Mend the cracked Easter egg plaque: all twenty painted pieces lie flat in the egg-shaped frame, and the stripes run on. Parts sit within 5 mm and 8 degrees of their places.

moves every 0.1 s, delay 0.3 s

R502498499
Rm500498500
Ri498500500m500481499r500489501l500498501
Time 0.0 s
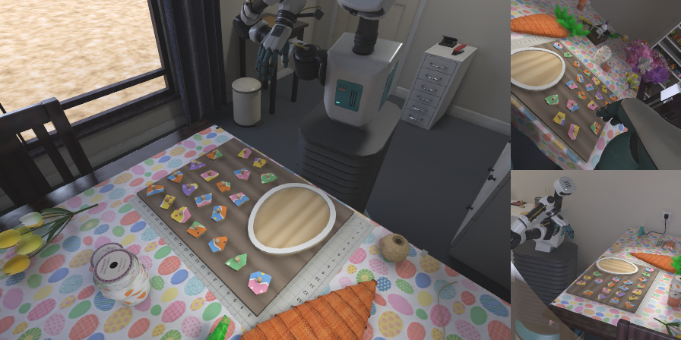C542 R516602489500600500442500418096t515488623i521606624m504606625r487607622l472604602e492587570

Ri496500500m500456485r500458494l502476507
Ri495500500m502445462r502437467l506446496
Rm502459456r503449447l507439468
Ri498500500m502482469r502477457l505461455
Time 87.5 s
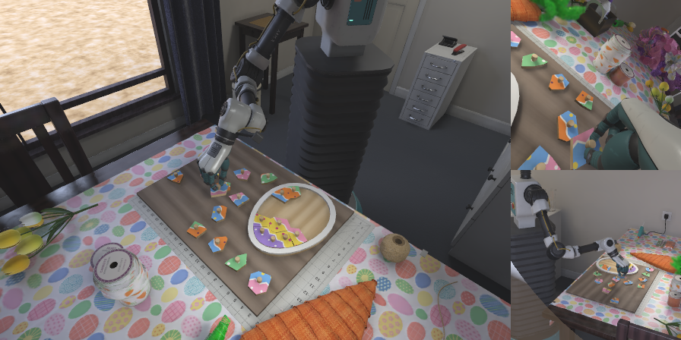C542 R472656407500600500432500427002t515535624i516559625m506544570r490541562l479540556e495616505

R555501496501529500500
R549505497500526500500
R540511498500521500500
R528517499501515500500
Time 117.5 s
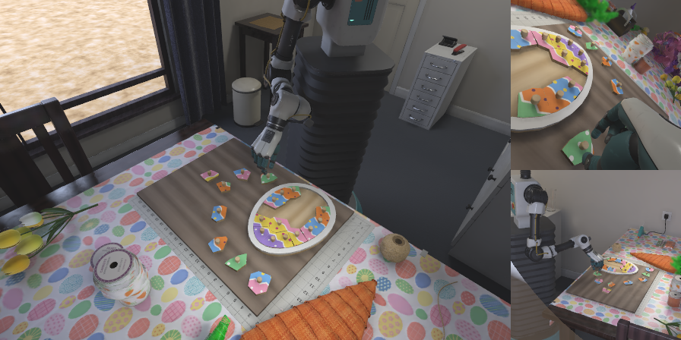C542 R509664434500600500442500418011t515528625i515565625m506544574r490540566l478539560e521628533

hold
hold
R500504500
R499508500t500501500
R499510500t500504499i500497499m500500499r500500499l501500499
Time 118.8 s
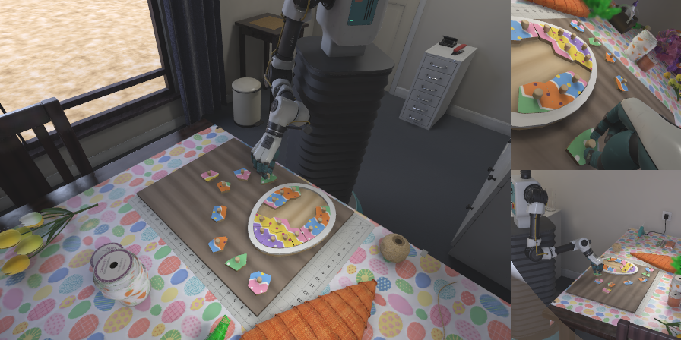C542 R508669433500600500442500418002t515535625i516560625m506544575r490540566l479539560e522628534

R501495500l500500498
R501486500t500504499i500496499m500500497r500500497l500500498
R505476497500495500500m500500497r500501498l500500498
R512469492500488500500
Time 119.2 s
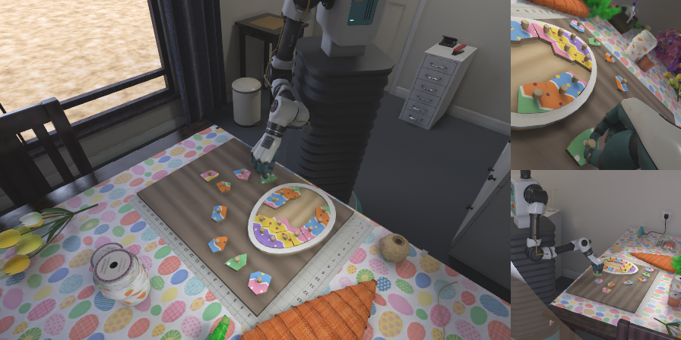C542 R508669433500600500442500418002t515535625i516560625m506544573r490540565l479539558e522628533

R520470486500479500500
R527477481500472500500
R531487478500467500500
R533493477500465500500
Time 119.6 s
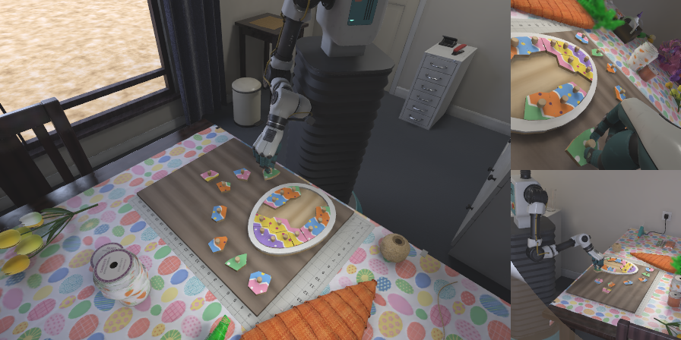C542 R511660431500600500451500413001t515535625i516559625m506544570r490541562l478539556e521628532

R533497477500464500500
R533498477500464500500
R533499477499464500500
R533499477500464499500
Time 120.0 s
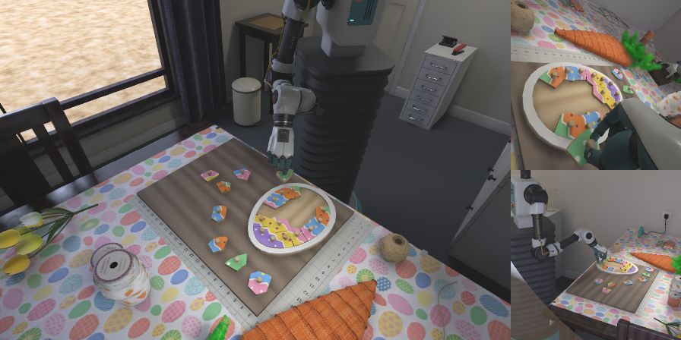C542 R523655423500600501494501400001t515535625i516559625m506544570r490541562l478539556e522629524

R532500478500465499500
R532502478500466499500
R529507481500469500500
R524511484500474500500
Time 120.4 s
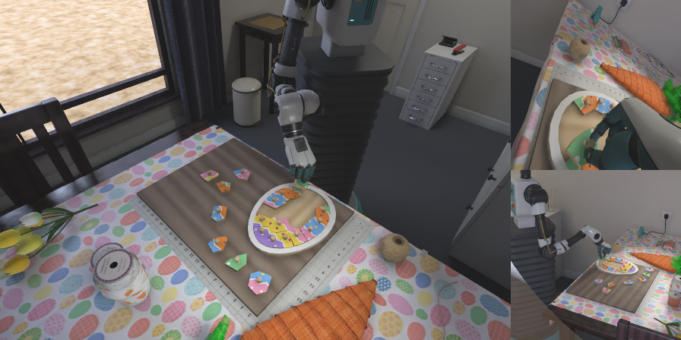C542 R536655413500600500543500410001t515535625i516559625m506544570r490541562l478539556e524629512

R517514489499482500500
R509516494499490499500
R504513499
R501506501500499500500
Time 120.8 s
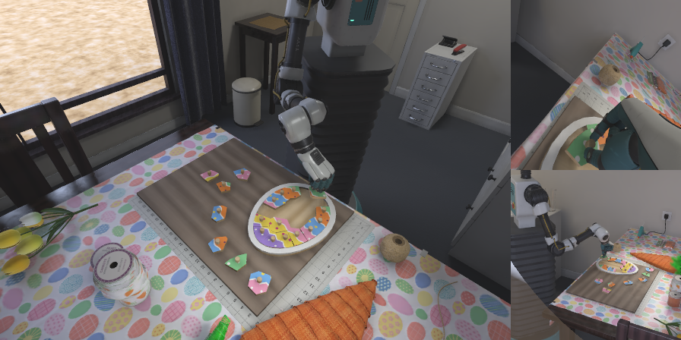C542 R546659405500600500575501434001t515535625i516559625m506544570r490541562l478539556e529626498

hold
hold
hold
hold
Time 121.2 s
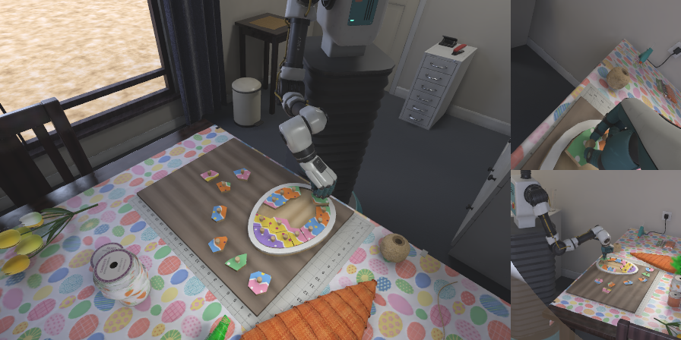C542 R547664404500600500579500438001t515535625i516559625m506544570r490541562l478539556e530626496

hold
R500498501t501505499r500500499
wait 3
R500500501500502500500
R499502500500504499500
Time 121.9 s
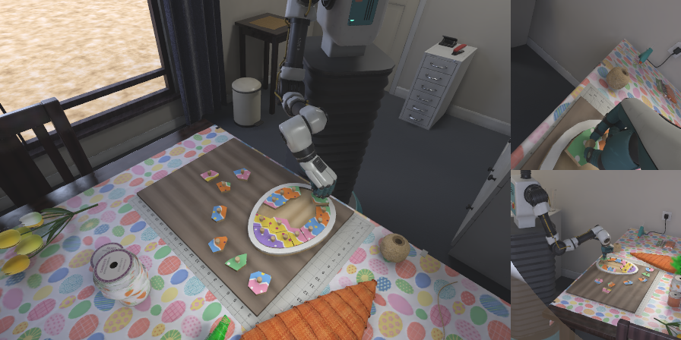C542 R547663404500600500578500438001t515536625i516559625m506544570r490541562l478539556e530626496

R499504500
R500504500
R502503500
R503502500
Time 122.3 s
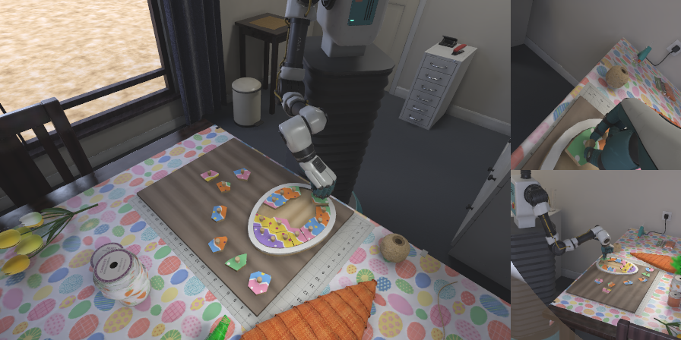C542 R547664404501600500577499436001t515536625i516559625m506544570r490541561l478539556e530626496

R503501500
R503500500t501503499i500497499
R502500500t500501500i500499500
R501501500t500499500i500501500
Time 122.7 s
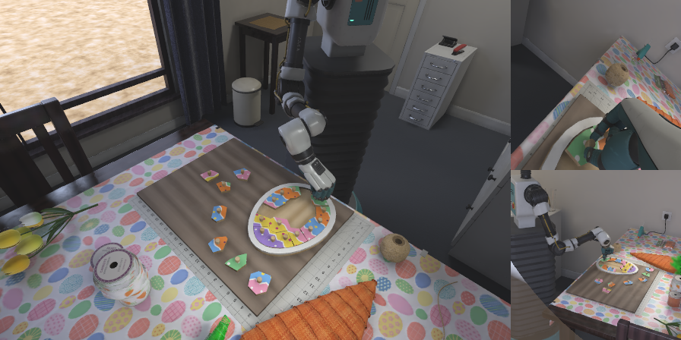C542 R547666404501600500576499435001t515536625i516559625m506544570r490541561l478539556e530626496

Rt500497500i500503500
Rt500495500i499505500
Rt500493500i499507500m500500502r500500502l500500502
Rt500495500i500503500
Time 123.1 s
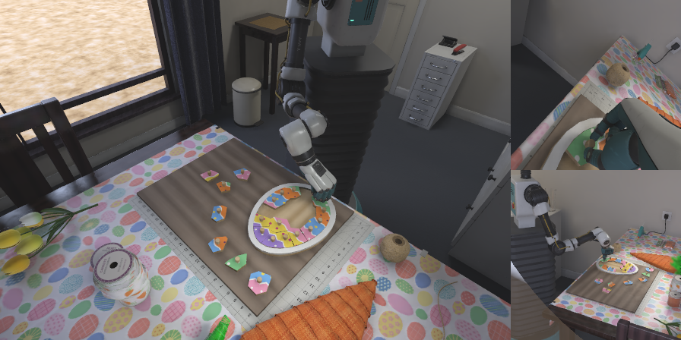C542 R548667404501600500576499435002t515535625i516560626m506544570r490541561l478539556e531626496

Ri500501500m500499503r500499503
R501494501m500500502r500500502l501500502
R500485501m500500502r500500502
R492478504500498500500
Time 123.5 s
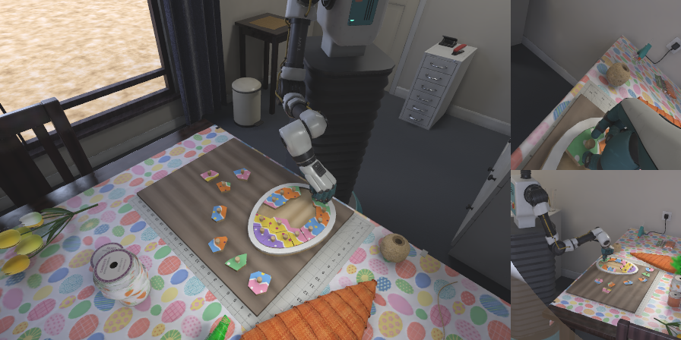C542 R548667404501600500576499435011t515528625i515566625m506544571r490541563l478539557e531626496

R477476509500495500500m500500501
R461481515500492500500
R448488520500490500500
R441494522500489500500
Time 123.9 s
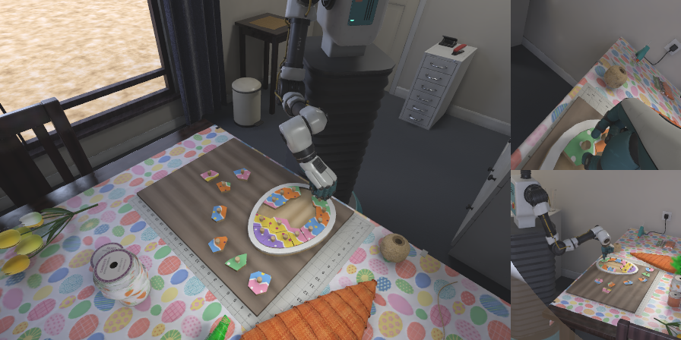C542 R547662404501600500577499436012t515528625i515566626m506543573r490541565l479539559e529626496

R439497523501488500500
R440498522501488500500
R440498522500488500500
R440498522500488500500
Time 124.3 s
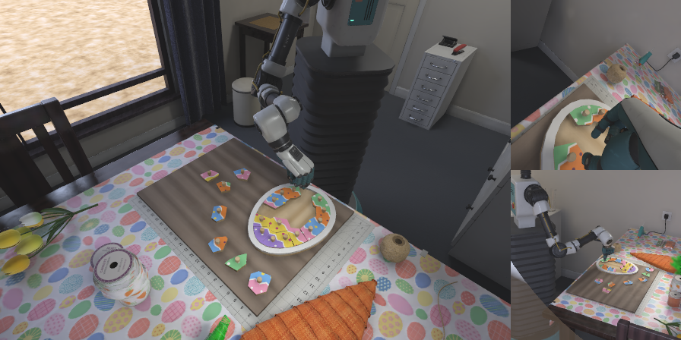C542 R528658411501600500584499446012t515528625i515566626m506543574r490541566l479539559e505620501

R439498522500488500500
R439499522500488500500
R440499522500488500500
R440499522500488500500
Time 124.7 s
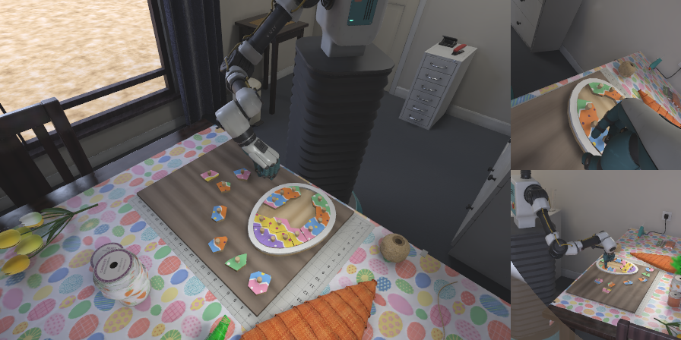C542 R503657420500600500592500461012t515528625i515566626m506543574r490541566l479539559e481604506

R443499521500488500500
R448502519500489501500
R458508515500491501500
R470512511500494501500
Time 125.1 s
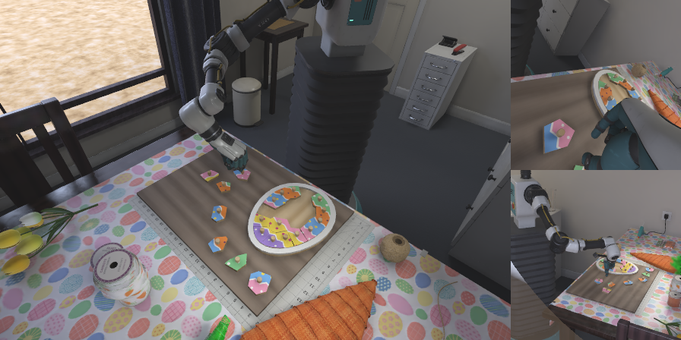C542 R479658429501600500597499477012t515528625i515566626m506543574r490541566l479539559e470590507

R483514507501496500500
R493511504
R499505502
hold
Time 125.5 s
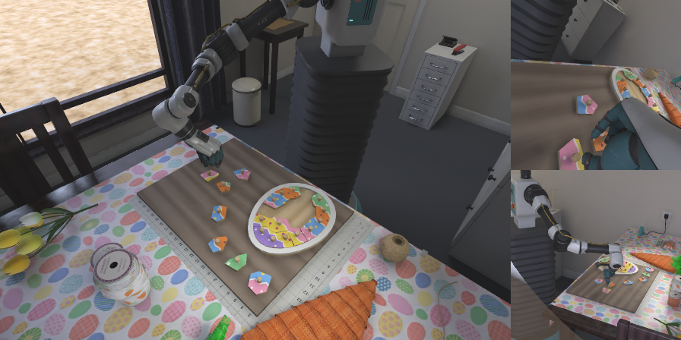C542 R460661436501600499599499489012t515528625i515566626m506543574r490541566l479539559e470589503

hold
hold
hold
R501503499
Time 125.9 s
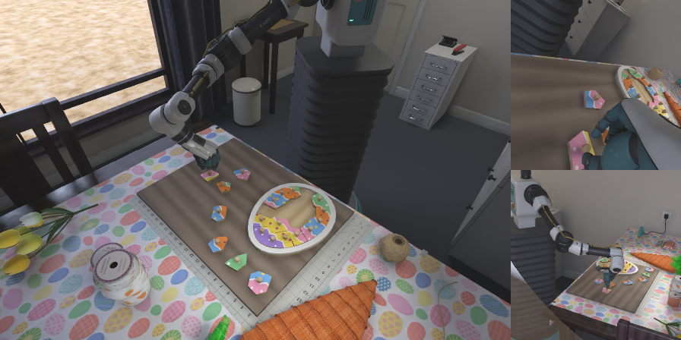C542 R458664437501600500600499491012t515528625i515566626m506543574r490541566l479539559e473592500

R501508497t500502500i500499500
R502510497t500505499i500496499m500500499r500500499l500500499
R502508499t500506500i500495500m500500501r500500501l500500501
R502506501t500505500i500495500
R501503502t500504500i501496500l500500501
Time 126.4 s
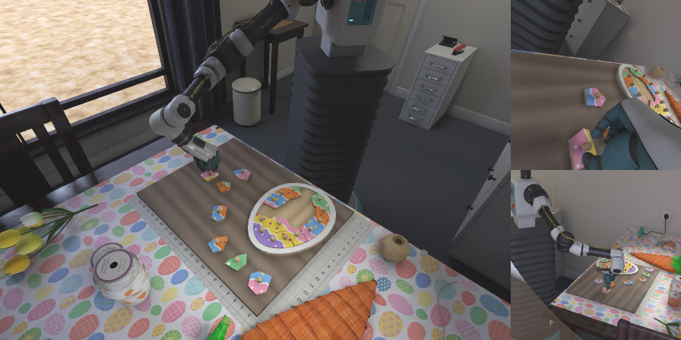C542 R458666436501600500600499491011t515529625i515565626m506543574r490541566l479539559e474593498

Rt500505500i501495500
R501499501t500505500i500498500
Rt500503499i500497499m500500499r500500499l500500499
Ri500496498m500500497r500500497l500500498
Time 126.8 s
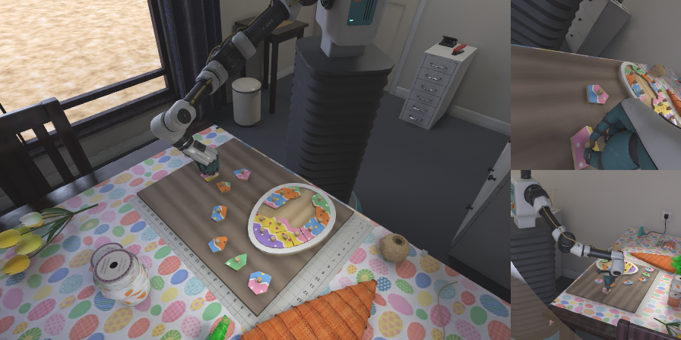C542 R458669436501600500600499491002t515534625i516560626m507543575r490541566l479539560e476595495

Rl501500497
R502493501m500500497r500500497
R502485501m500500497l500501498
R505475498500503501500
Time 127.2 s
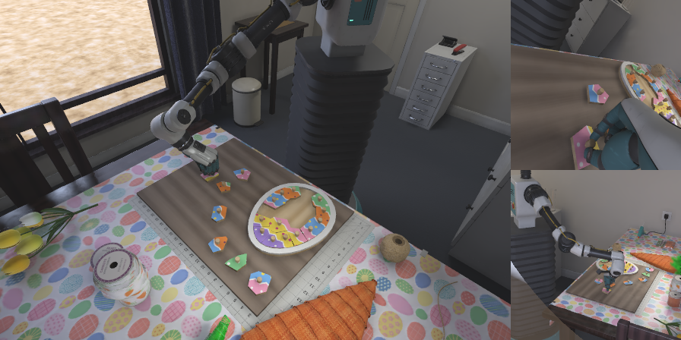C542 R458669436501600500600499491001t515535625i516559625m507544573r490541565l478539559e477595495

R511469493500508501500
R522469484500514500500
R532476475499521500500
R539485469499526500500
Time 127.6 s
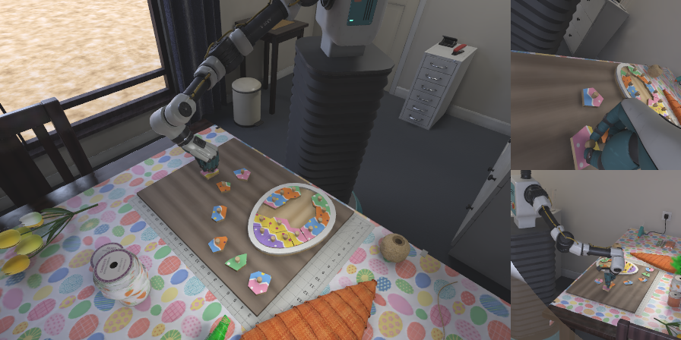C542 R459663435500600500599500488002t515535625i516559625m507544570r490541562l478540556e474593498

R543492467500529499500
R543497466500530499500
R543500466500530500500
R543500466499530500500
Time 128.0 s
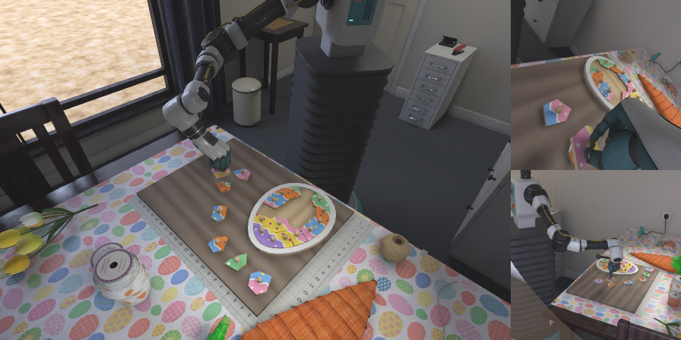C542 R471655424499600500591501460002t515535625i516559625m507544570r490541562l478540556e469588505

R542498466499529500500
R541499466499529500500
R540501467500528501500
R536506471500525501500
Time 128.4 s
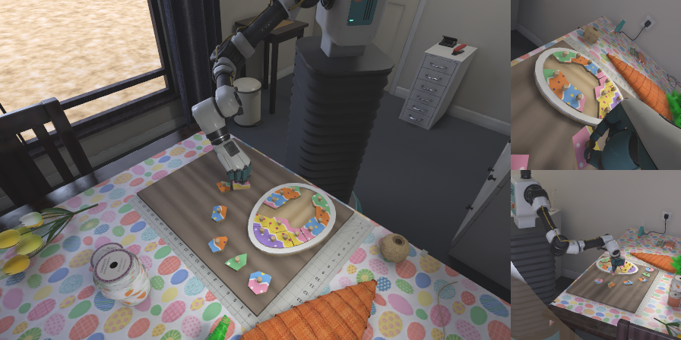C542 R488655411500600501568500426002t515535625i516559625m507544570r490541562l478540556e475598506

R529512476500520501500
R519517485500514501500
R510517493
R504513498499503500500
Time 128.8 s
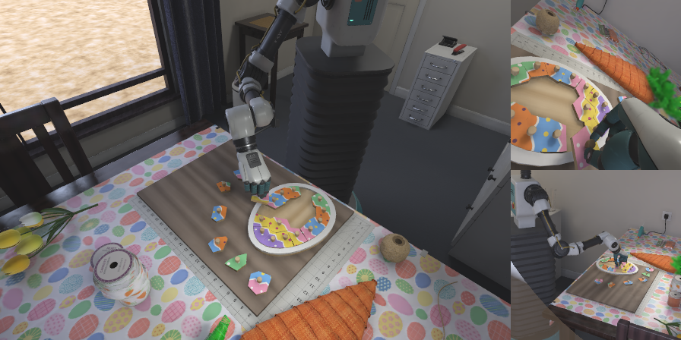C542 R502657398501600500537500407002t515535625i516559625m507544570r490541562l478540556e495614500

R501506500
Rt501504499i500498500r500501499
hold
hold
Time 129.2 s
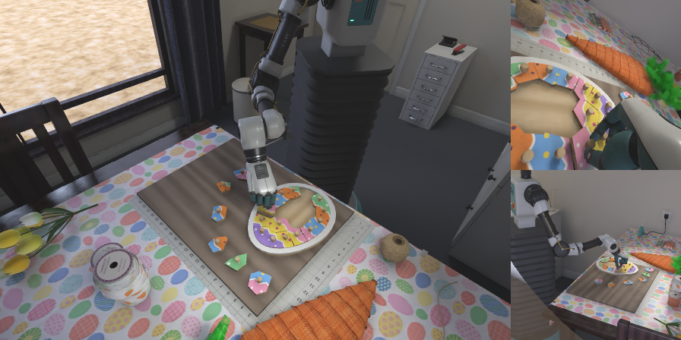C542 R506663394501600500528500404002t515535625i516559625m507544570r490541562l478540556e506619496

R501499500501500501500t501504499i501496499
R500500499501501501500
hold
R501500499
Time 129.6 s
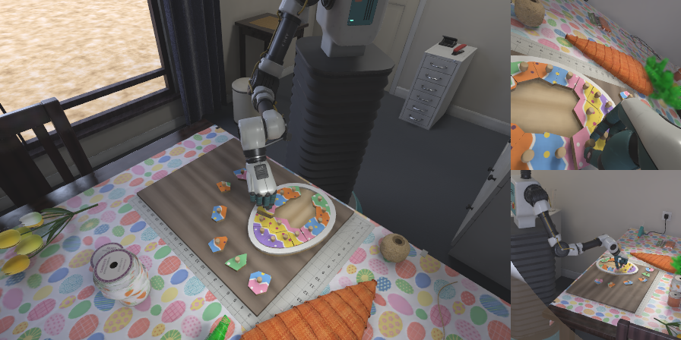C542 R506664395500600500528500404001t515535624i516560626m507544569r490541562l478540556e506619497

R501501500
R501503501
R500504501
R500504501t500503499i500497499
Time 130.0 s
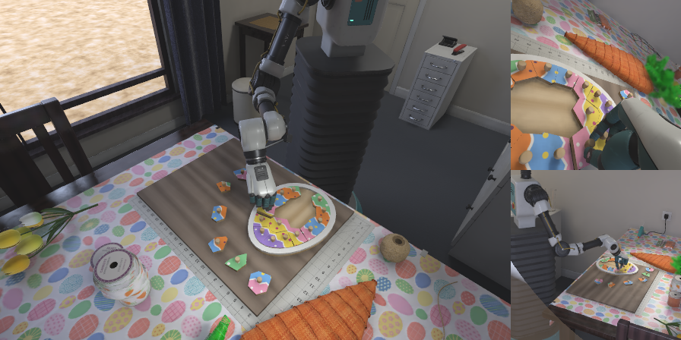C542 R506664394500600501527501404001t516535624i516559626m507544569r490541562l478540556e507619496

R501503500t500501500i500499500
R501502501t500499500i500501500
Rt500496500i500503500
Rt500494500i499505500
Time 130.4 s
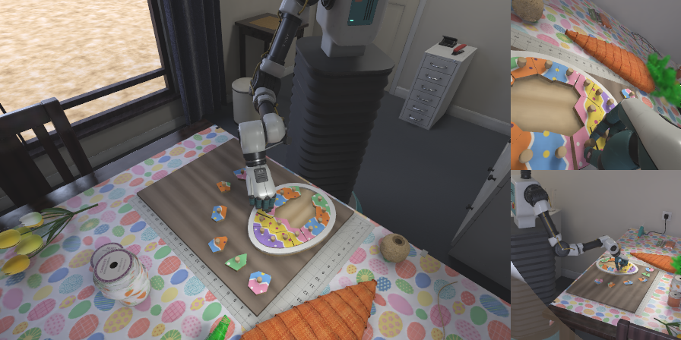C542 R505666394500600501527501404001t516536624i516559626m507544569r490541562l478540556e507620496

Rt500492500i499506499m500500502r500500502l500500501
R501501501t500491501i499504500r500499503l500500502
Rt500491501m500500502
Rt500492501m500500502r500500502
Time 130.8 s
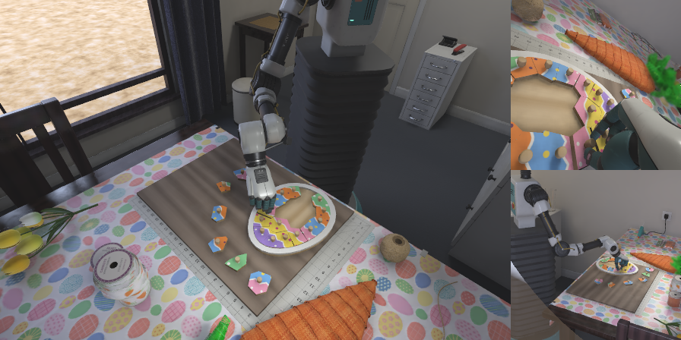C542 R505666394500600500527500404004t515534624i516563626m507544570r490541562l478540556e508620495

Rt500493501i500499500m500500502r500500502l500500501
Rm499500502
Rt500494502
Rl501499501
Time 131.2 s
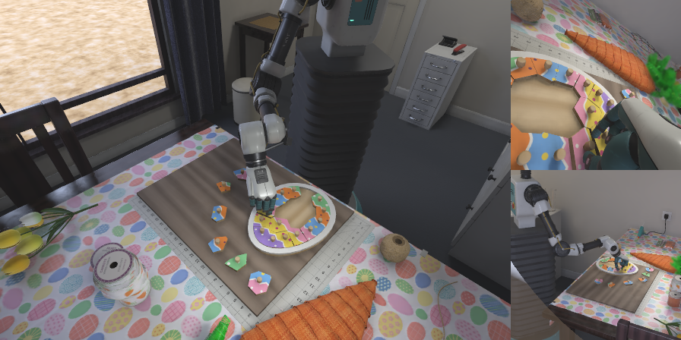C542 R506666394500600500527500404011t515529623i515566626m507543573r490541565l478540558e508620495

R500502503501500500500m500500501
R499503502507501495500t501495501
R497503501515501487500t501498501i500497500
R498503500514500486500t501502500i500495499m500500499r500500499
R499502501t501503499m500500498r500500498l500500498
R501501502502500498500t500504499i500496499m500500497r500500497
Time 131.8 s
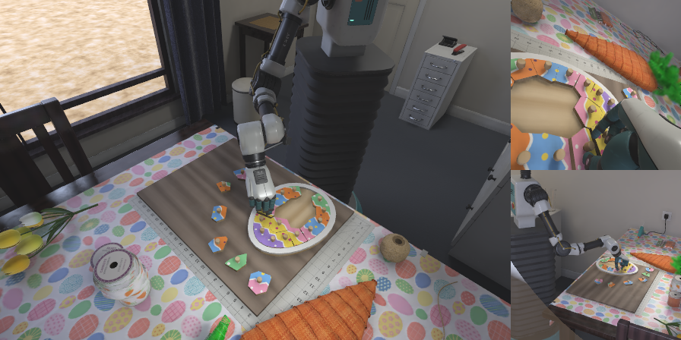C542 R505666394504600506526505404011t514528624i515565626m506543574r490541566l479539559e507619494

Rt500504499m500500497r500500497l500500497
Ri500499500
Rm500500498r500500498
Rl500501499
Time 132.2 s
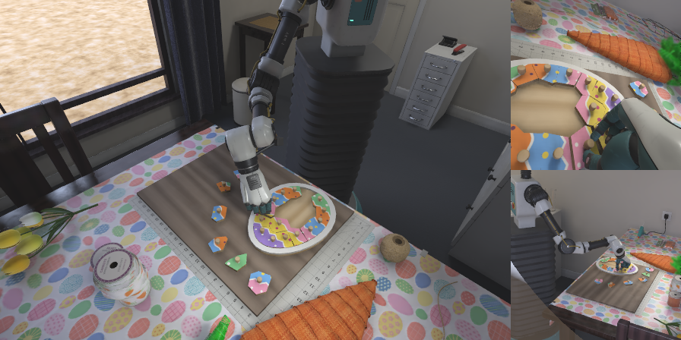C542 R505667394514598516527512405006t515531624i516560625m506543572r490541564l479539558e505615487

Ri500499500
hold
Rt500501500
Rt500502500
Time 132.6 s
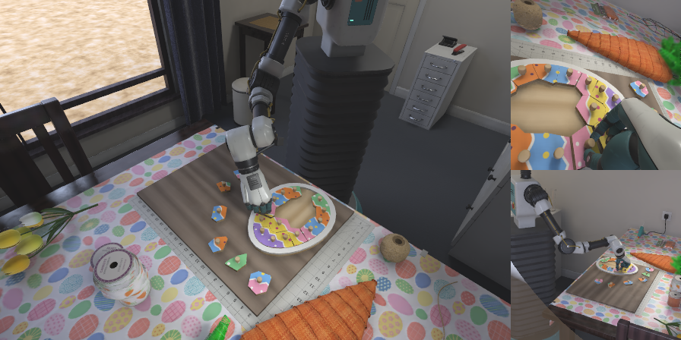C542 R505667394514598516527512405004t515532623i516559625m506543570r490540562l478540556e505615487

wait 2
R502497501i500499500
R502494501
R501491501t500501500
R500489500t500502500i500498499
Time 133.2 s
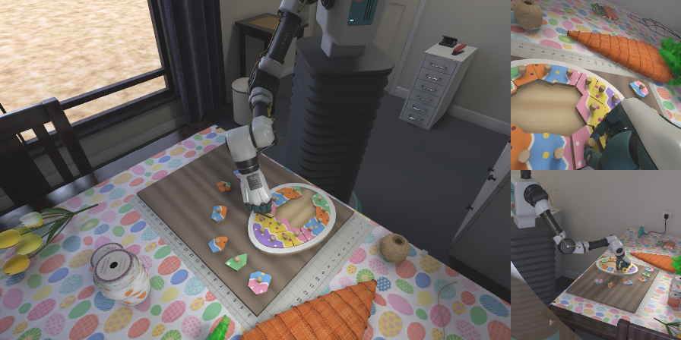C542 R505667394514598516527512405002t515534623i516559625m506543569r490540561l478540555e505615487

R501492501
R501495501i500499500
hold
Rt500502501i500499501m500500505r500500505l501499504
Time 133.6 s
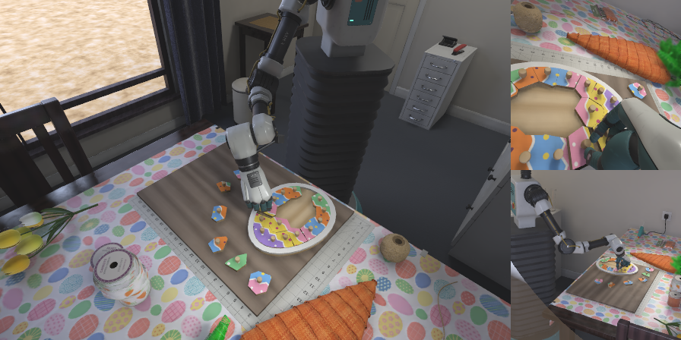C542 R505665394514598516527512405000t515535624i516557624m506543569r490540561l478540555e505615488

Ri500498501
Rt499503501i500497501
Rt500491500i499510500l500500501
Rt500489500i499512499
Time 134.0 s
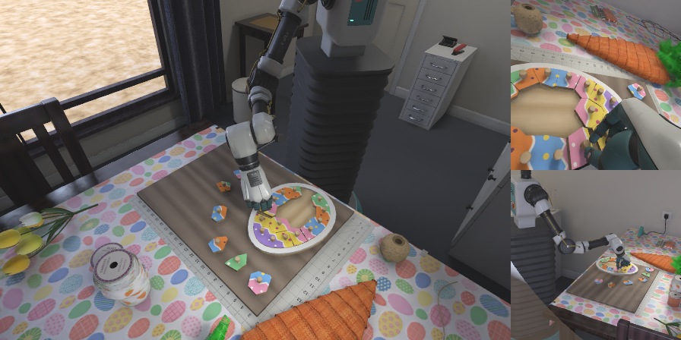C542 R505664394514598516527512405000t515536624i516557625m506543572r490540564l479540558e505615488

Rt500490499
Rt500497500i500504500
Ri500499500
hold
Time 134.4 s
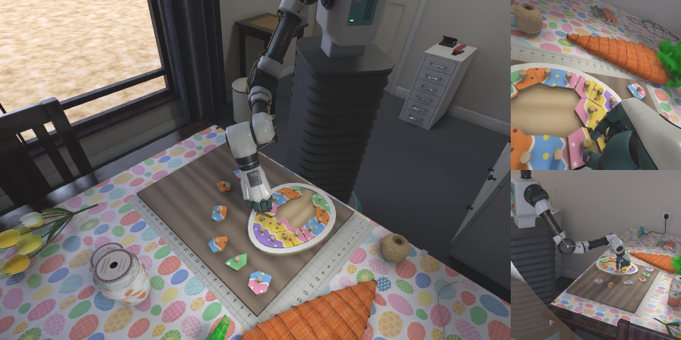C542 R505664394514598516527512405010t515529625i515565625m506543574r490540566l479539560e505615488

R502499501501500500500t500501500
R504500502504500500500
R505501502505499500500t500503500i500499500
R504501502t500505499i500497499m500500498r500500498l500500498
R503501502t500505500i500496500m500501500r499500500l500499500
